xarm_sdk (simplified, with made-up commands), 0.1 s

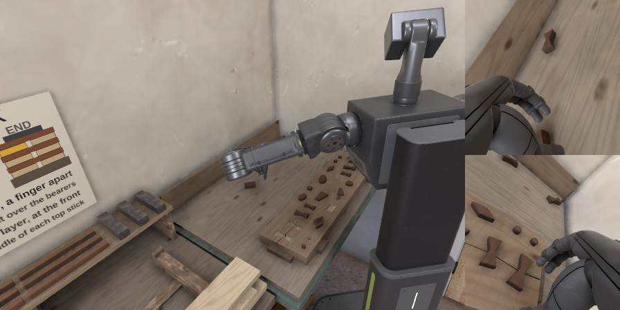R 433 -144 155, 4 2 -100, 86 50 4, 50, tips 13 8 104, 20 70 105, 5 71 106, -9 34 56, -18 33 50. L 451 368 92, 0 -1 -100, -98 -17 0, 36, tips 13 -16 105, 20 -64 105, 6 -64 105, -8 -34 55, -18 -33 50. Base. Camera -684 523 837, 88 -2 -47, -8 -99 -11
right.set_servo_cartesian([433.3, -144.0, 154.6, 177.4, 0.1, 120.1])
right.set_gripper_position(531)
right.move_thumb(13.0, 7.7, 104.2)
right.move_index(20.0, 70.4, 105.2)
right.move_middle(5.0, 71.0, 105.5)
right.move_ring(-8.6, 34.0, 55.7)
right.move_little(-18.3, 32.7, 50.3)
left.set_servo_cartesian([451.4, 368.4, 91.9, 179.8, -0.3, -80.0])
left.set_gripper_position(380)
left.move_thumb(12.9, -15.5, 104.6)
left.move_index(19.8, -64.3, 105.3)
left.move_middle(5.9, -64.0, 105.4)
left.move_ring(-8.0, -33.9, 55.4)
left.move_little(-18.1, -32.7, 50.3)
base.move(0.0, 0.0, 0.0)

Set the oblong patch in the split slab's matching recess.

right.set_servo_cartesian([433.4, -144.0, 154.6, 177.5, 0.1, 120.1])
right.move_thumb(12.7, 8.2, 104.6)
right.move_index(20.0, 70.6, 105.2)
right.move_middle(4.9, 71.1, 105.5)
right.move_ring(-8.7, 34.0, 55.8)
right.move_little(-18.1, 32.7, 50.4)
left.set_servo_cartesian([461.5, 398.8, 82.1, 180.1, -0.1, -85.5])
left.set_gripper_position(461)
left.move_thumb(12.9, -11.3, 104.1)
left.move_index(19.6, -67.6, 104.9)
left.move_middle(5.7, -67.2, 105.8)
left.move_little(-18.0, -32.7, 50.4)
